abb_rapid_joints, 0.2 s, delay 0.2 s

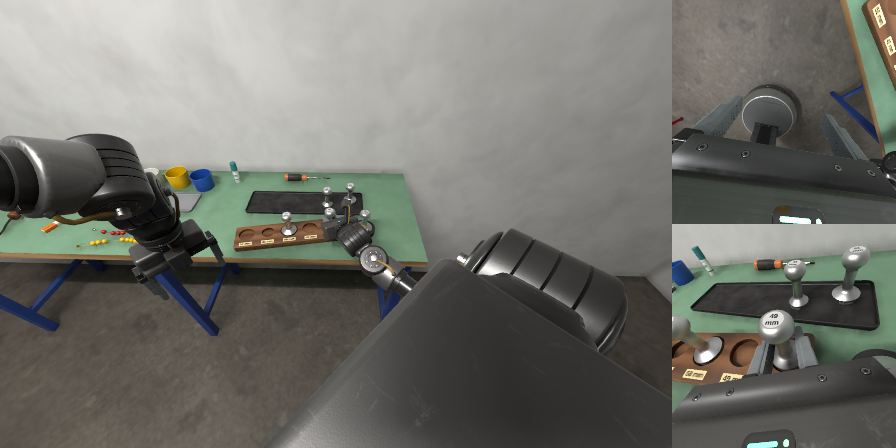R joints -2 24 -1 105 12 -44 -158, 574 -468 54, 85 -32 -42, -35 -94 0, 27. L joints 120 -14 -133 84 -42 33 -169, 526 -35 209, 0 0 -100, 0 -100 0, 110. Torso joints 763. Camera 109 -56 661, 51 -48 -71, -69 -73 0
T_ROB_R: MoveAbsJ [-1.8,23.7,-1.1,105.2,12.3,-44.3,-157.5], vmax, fine, tool0;
T_ROB_R: g_MoveTo 27.4;
T_ROB_L: MoveAbsJ [119.7,-13.7,-132.9,83.9,-41.9,33.4,-169.0], vmax, fine, tool0;
T_ROB_L: g_MoveTo 110.0;
Set_torso [763.0];

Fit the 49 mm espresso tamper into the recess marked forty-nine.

T_ROB_R: MoveAbsJ [-1.8,23.8,-1.0,105.8,12.2,-44.9,-157.5], vmax, fine, tool0;
T_ROB_R: g_MoveTo 0.0;
